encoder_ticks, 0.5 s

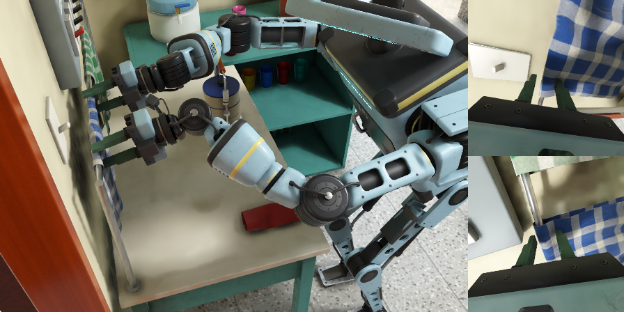R joints 122 17 -81 68 -158 55 -21, 811 -108 485, 98 0 -21, -21 1 -98, 38. L joints 110 12 -58 69 11 -62 -37, 803 98 491, 98 1 -21, -21 -1 -98, 38. Torso joints 389. Base. Camera 723 850 1145, -19 -70 -69, -96 29 -3
3435,2245,1123,2821,251,2677,1806,38,3303,2185,1387,2832,2177,1346,1629,38,389,0,0,2048

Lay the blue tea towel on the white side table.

3434,2228,1122,2777,253,2651,1796,38,3306,2177,1385,2805,2173,1365,1626,38,389,0,0,2048
